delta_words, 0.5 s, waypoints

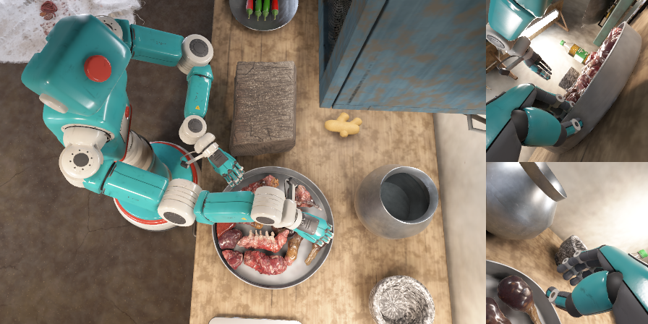R 157 842 87, 30 95 -7, 88 -30 -38, 17, tips 10 17 82, 14 44 83, 2 44 82, -9 45 80, -18 45 72. L -33 937 210, 45 77 -46, -51 64 58, 0, tips 10 -26 82, 16 -36 84, 3 -35 83, -8 -39 80, -18 -40 72. Camera 1763, -1 96 27, 100 1 0

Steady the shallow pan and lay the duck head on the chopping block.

R right 6 down 24 near 7 tipaway 6 cw 4 tipright 3 open 22t500489500i500511500m500511500r500511500l500512499 L left 1 down 1 away 1 tipaway 0 close 1t502488495i498508497m500505498r500500500l498503499
